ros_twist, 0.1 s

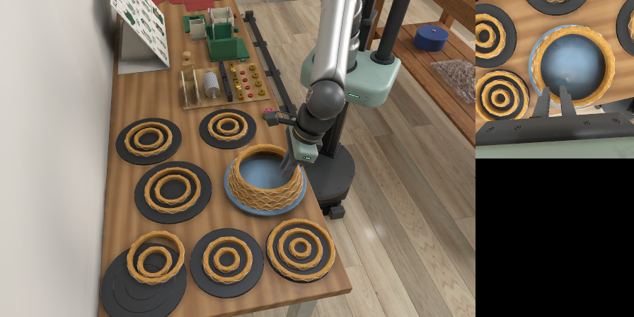R 674 77 934, 13 -23 -96, -86 -52 0, 17. Camera 1236 255 1621, -58 -33 -75, -49 87 0

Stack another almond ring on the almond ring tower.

twist: {linear: {x: 0.109, y: 0.168, z: -0.059}, angular: {x: 0.36, y: 0.17, z: -0.39}}
gripper: {position: 0.017}
